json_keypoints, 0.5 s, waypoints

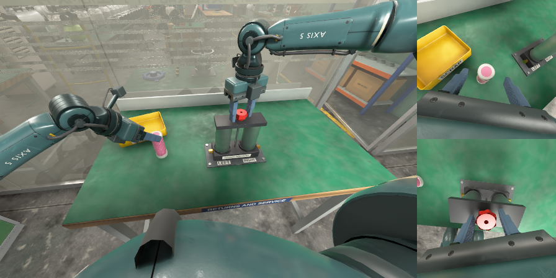R 464 -215 190, -1 0 -100, 22 -97 0, 52. L 513 86 134, 43 -49 -76, -75 -66 1, 80. Base. Head -14 45. Camera 108 -20 471, 69 -17 -70, -24 -97 0
{"right": {"points": [464.8, -214.6, 309.5, 456.2, -180.1, 189.4, 472.2, -250.0, 189.6]}, "left": {"points": [462.0, 145.0, 225.2, 476.0, 53.3, 134.3, 550.6, 119.6, 133.6]}, "base": [0.0, 0.0, 0.000], "head": [-0.245, 0.782]}

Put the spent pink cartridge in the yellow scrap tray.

{"right": {"points": [464.8, -214.4, 309.5, 458.6, -191.2, 189.4, 469.9, -238.6, 189.5]}}
